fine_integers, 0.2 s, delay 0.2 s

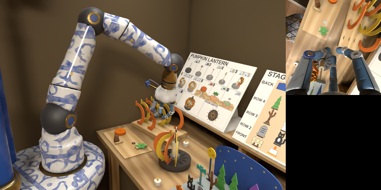R 475 -109 183, 12 30 -95, 92 -40 -1, 18, tips 0 -17 147, 14 8 147, -15 8 147. Base. Camera -342 -685 616, 73 60 -33, 64 -77 1
47542,-10871,18307,-24542,-16052,-3990,1780,0,-1704,14693,1448,846,14665,-1473,827,14652,0,0,0

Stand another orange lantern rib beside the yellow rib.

54772,-2698,17470,-22538,-18207,-4054,1751,0,-1712,14692,1413,827,14652,-1404,796,14578,7,20,1
